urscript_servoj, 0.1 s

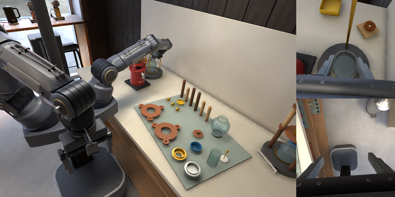R joints -33 38 -14 75 -10 76 25, 510 -57 318, 0 0 -100, 0 -100 0, 110. L joints 97 57 -33 36 -5 66 88, -252 773 141, -63 -11 -77, -17 99 0, 54. Torso joints 580. Base. Camera 851 -121 781, -63 50 -60, 60 80 4
servoj([-0.5732, 0.6664, -0.2391, 1.3070, -0.1831, 1.3179, 0.4320]) # right
rq_move(0) # right
servoj([1.6956, 1.0016, -0.5792, 0.6343, -0.0927, 1.1446, 1.5301]) # left
rq_move(131) # left
set_torso([0.580])
set_base([0.000, 0.000, 0.0000])

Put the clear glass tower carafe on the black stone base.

servoj([1.6914, 1.0198, -0.5807, 0.6351, -0.0925, 1.1311, 1.5443]) # left
rq_move(154) # left
set_base([0.000, 0.000, -0.0002])
